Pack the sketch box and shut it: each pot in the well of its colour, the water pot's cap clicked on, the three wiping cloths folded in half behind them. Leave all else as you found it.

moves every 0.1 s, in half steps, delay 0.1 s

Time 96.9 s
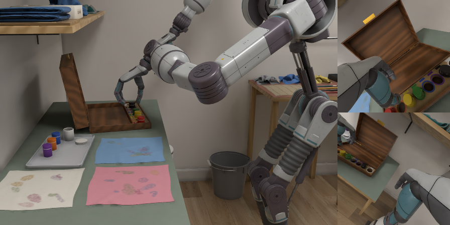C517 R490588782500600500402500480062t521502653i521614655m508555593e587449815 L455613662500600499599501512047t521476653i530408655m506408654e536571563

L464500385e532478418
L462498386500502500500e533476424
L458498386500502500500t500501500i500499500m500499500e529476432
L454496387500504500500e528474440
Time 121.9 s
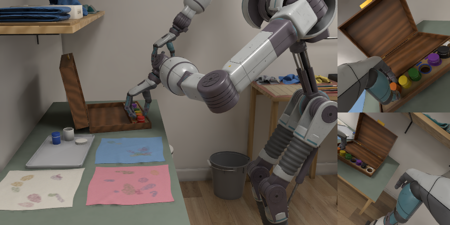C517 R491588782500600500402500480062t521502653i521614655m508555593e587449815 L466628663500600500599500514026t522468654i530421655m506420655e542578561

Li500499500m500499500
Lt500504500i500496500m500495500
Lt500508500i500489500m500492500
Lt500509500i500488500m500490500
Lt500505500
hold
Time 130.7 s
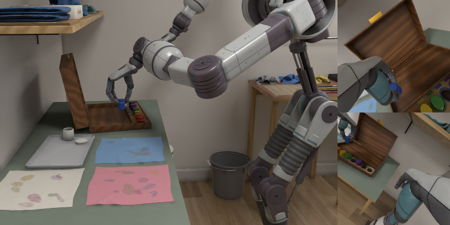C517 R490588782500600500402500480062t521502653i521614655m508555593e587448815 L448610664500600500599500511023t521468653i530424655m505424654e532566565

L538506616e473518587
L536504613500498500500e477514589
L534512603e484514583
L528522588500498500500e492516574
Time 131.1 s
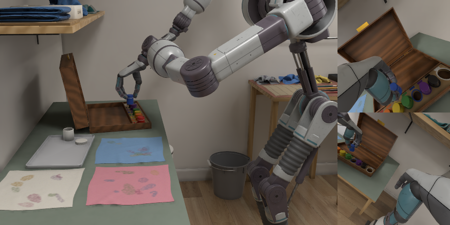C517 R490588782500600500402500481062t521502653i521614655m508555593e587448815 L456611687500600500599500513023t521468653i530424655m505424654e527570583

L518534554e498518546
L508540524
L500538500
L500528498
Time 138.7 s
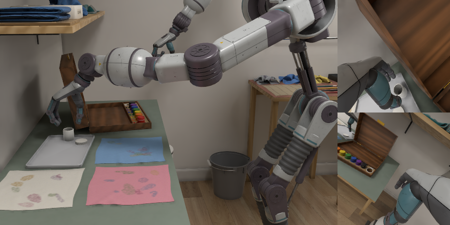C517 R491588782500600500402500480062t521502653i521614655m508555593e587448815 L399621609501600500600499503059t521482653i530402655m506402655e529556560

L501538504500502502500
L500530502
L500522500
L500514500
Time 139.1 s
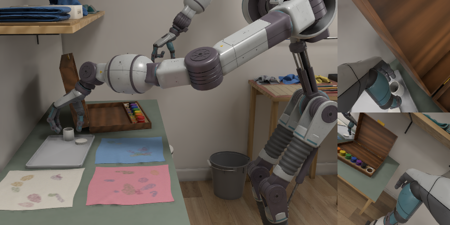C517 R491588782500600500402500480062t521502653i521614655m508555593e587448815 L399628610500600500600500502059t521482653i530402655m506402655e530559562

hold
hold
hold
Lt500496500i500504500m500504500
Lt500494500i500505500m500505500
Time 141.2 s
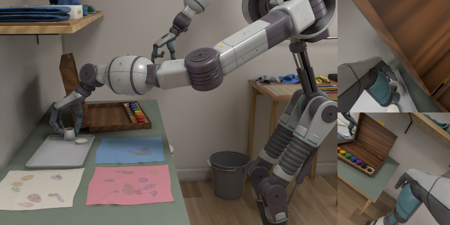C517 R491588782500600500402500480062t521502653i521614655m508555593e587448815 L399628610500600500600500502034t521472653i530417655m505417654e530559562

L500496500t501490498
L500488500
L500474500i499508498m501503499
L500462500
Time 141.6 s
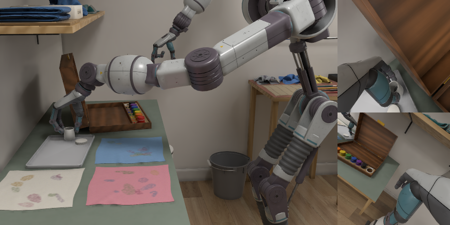C517 R491588782500600500402500480062t521502653i521614655m508555593e587448815 L399626610500600500600500502034t521471653i530417655m506417654e530559561

L500448502e494476485
L504440501t501489498e495472481
L522436500500498500500e508476467
L547444498i500509498e522486451
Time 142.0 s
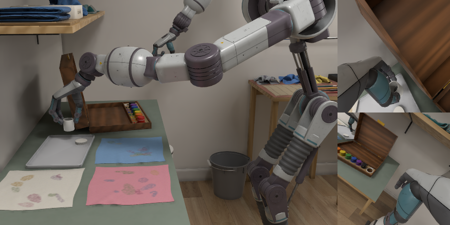C517 R490588782500600500402500481062t521502653i521614655m508555593e587448815 L401615610499600500600501502034t521472653i530417655m506417654e530554556

L580464497500496498500t502488498m500503499e541500434
L603484501500494498500e552512428
L609496518500494498500e551518439
L600498543500494498500e534516463
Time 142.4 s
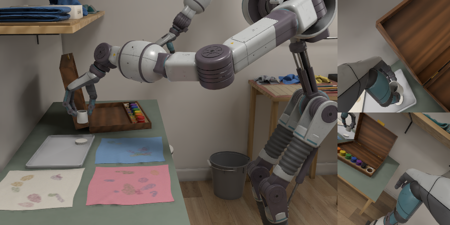C517 R491588782500600500402500480062t521502653i521614655m508555593e587449815 L419609610499600500600501506034t521471653i530417655m506418654e540555543

L583500575500494498500e513516496
L563500596e492518523
L545502611e476520545
L534504615498498498500e468520558
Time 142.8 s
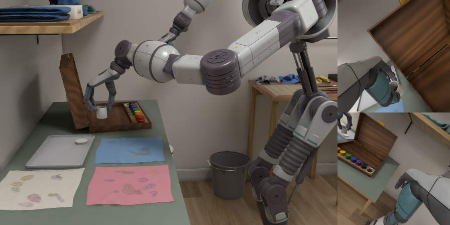C517 R491588782500600500402500481062t521502653i521614655m508555593e587448815 L433609628499600500600501509034t521471653i530417655m506418654e540559545

L525502616e462516569
L521502617500498498500e464514573
L520504615e465514577
L519502617e466514582
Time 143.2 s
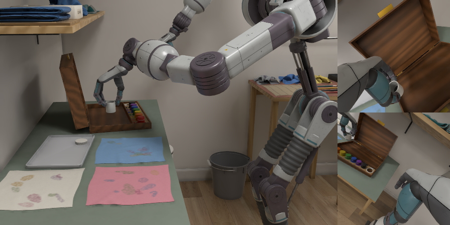C517 R491588782500600500402500481062t521502653i521614655m508555593e587448815 L438610651500600500599500510034t521471653i530417655m506418654e533562560

L520502615e468512584
L520504615500498500500e470512586
L520502615e471510588
L520502615500498502500e473508593
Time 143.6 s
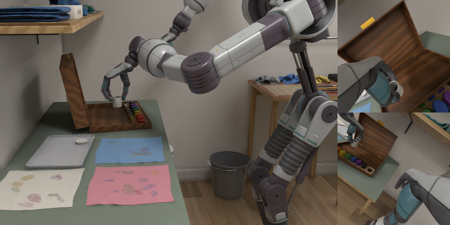C517 R491588782500600500402500481062t521502653i521614655m508555593e587448815 L442610675501600500599499511034t521471653i530417655m506418654e526565577

L520500615e476504595
L520502615500498500500e482504598
L518500614500498500500e483502601
L520504615e487500601
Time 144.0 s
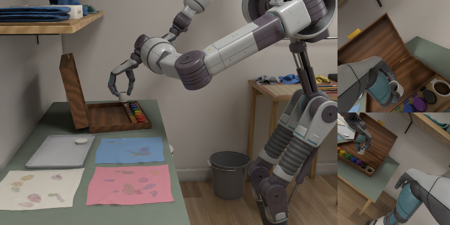C517 R491588782500600500402500481062t521502653i521614655m508555593e587448815 L446610698501600500599500513034t521471653i530417655m506418654e522566597

L520504615e489492602
L520502613e480464594
L518510600500498500500e474446581
L513522581e477444567
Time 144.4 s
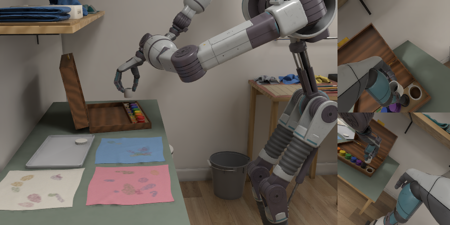C517 R491588782500600500402500481062t521502653i521614655m508555593e587448815 L450612721500600499599500513034t521471653i530417655m506418654e518559616

L506532548e485460540
L501536518e495484517
L500536500502500500500e504506503
L500530498e506514499
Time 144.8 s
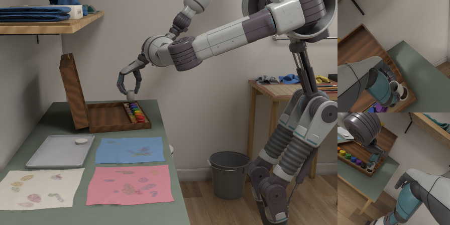C517 R491588782500600500402500480062t521502653i521614655m508555593e587448815 L451619727501600499599499514034t521471653i530417655m506418654e517555622

L500520500
L500514500
L500506502
L500502500
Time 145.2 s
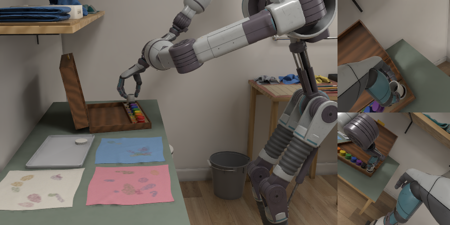C517 R491588782500600500402500481062t521502653i521614655m508555593e587448815 L450622727500600500599500514034t521471653i530417655m506418654e518557622

hold
hold
hold
L500502500
L500504500
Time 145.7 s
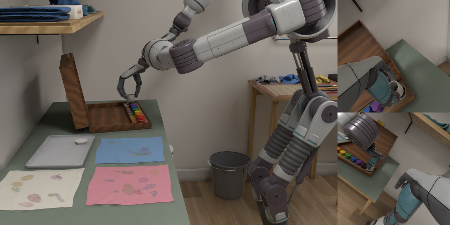C517 R491588782500600500402500480062t521502653i521614655m508555593e587448815 L451622727500600500599500514034t521471653i530417655m506418654e518557622

L500508500
L500512500502500502500
L500512500
L500512500
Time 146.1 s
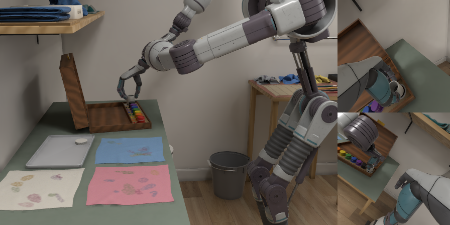C517 R491588782500600500402500480062t521502653i521614655m508555593e587448815 L451624727500600500599500514034t521471653i530417655m506418654e518558622

L500510500
L500512500
L500512500
L500512500
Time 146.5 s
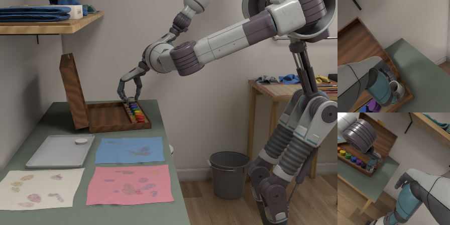C517 R491588782500600500402500480062t521502653i521614655m508555593e587448815 L451626727499600500599501514034t521471653i530417655m506418654e519559622

L500512500
L500512500
L500510500
L500500500
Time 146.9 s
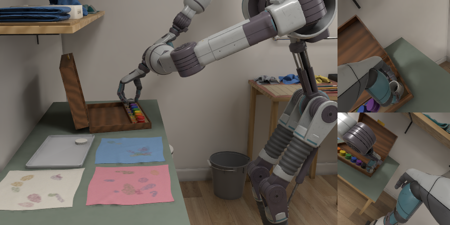C517 R491588782500600500402500480062t521502653i521614655m508555593e587448815 L450628727499600500599501514034t521471653i530417655m506418654e519560623

hold
hold
hold
hold
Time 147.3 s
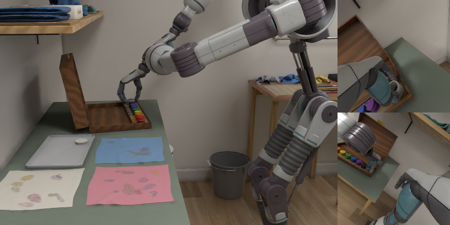C517 R491588782500600500402500480062t521502653i521614655m508555593e587448815 L450628727499600500599501514034t521471653i530417655m506418654e519560623

hold
Lt500489498m500502500
Lt500495499i500504499m500501500
Lt501500500i500499500m500500499
Lt500501500m500499500
Li500499500m500499500
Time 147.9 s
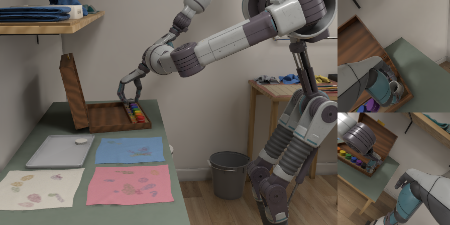C517 R491588782500600500402500480062t521502653i521614655m508555593e587448815 L450628727499600500599501514037t521473653i530415655m506416654e519560623

Lt500501500m500499500
Lt500502500i500499500m500498500
Lt500505500i500494500m500494500
Lt500508500i500489499m500490500
Lt500507500i500490500m500490500
Lt500503500
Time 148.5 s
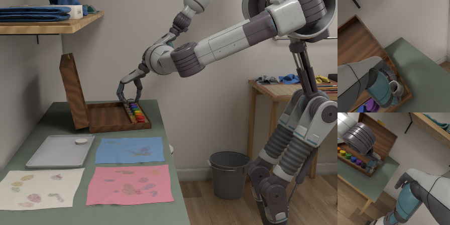C517 R491588782500600500402500480062t521502653i521614655m508555593e587448815 L450628727499600500599501514051t521479653i530408655m506408654e519560623

hold
hold
hold
L500494500
L500486500
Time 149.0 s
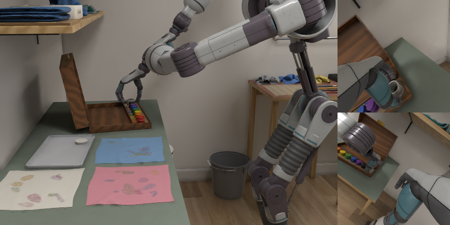C517 R491588782500600500402500480062t521502653i521614655m508555593e587448815 L450628727499600500599501514056t521481653i530404655m506404654e519560623

L500474500
L500462500
L501448494
L499442480m500499500e486472473
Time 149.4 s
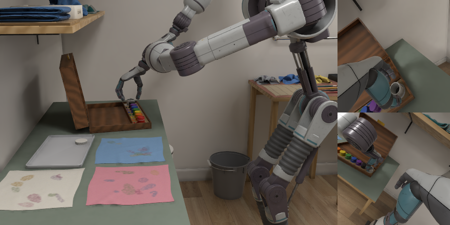C517 R491588782500600500402500480062t521502653i521614655m508555593e587448815 L451622727499600501599501514056t521481653i530404655m506404654e518558621

L497454443498510500500e485474431
L495470408498522498500e490482387
L495488382500526498500e501492360
L494492375500526498500t500501500i499499499m500499500e509490358
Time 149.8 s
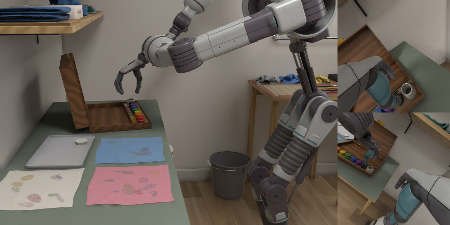C517 R491588783500600500402500480062t521502653i521614655m508555593e587449815 L450614714499600499600501504057t521481653i530404655m506403654e516554602

L496498376500526498500e517490361
L498500378500526498500i500499500e524488366
L498500378500526498500e532484369
L494498377500526498500i500499500e537478376
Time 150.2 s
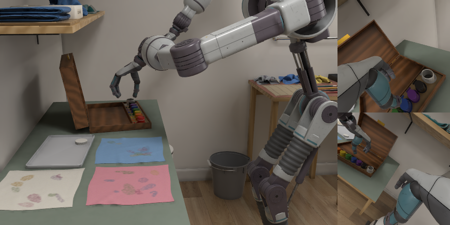C517 R491588782500600500402500480062t521502653i521614655m508555593e587448815 L450613689499600500599501486059t521481653i530403655m506402654e521551574

L494500375500526498500e540478381
L494500377500526498500t500501500i500499500m500499500e545476386
L494500377500526498500e548474394
L490498379500526498500e550470403
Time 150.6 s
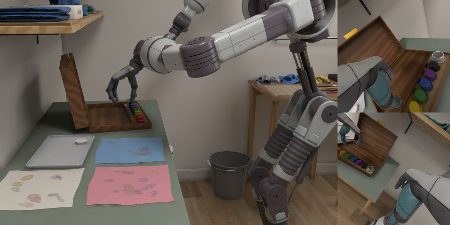C517 R491588782500600500402500480062t521502653i521614655m508555593e587448815 L449613665499600500595500468060t521482653i530402655m506402654e530546551

L485502380500528498500e549470413
L477504381500530498500t500501500m500499500e543468424
L465506383500530498500e536468439
L456508387500530498500e528472456
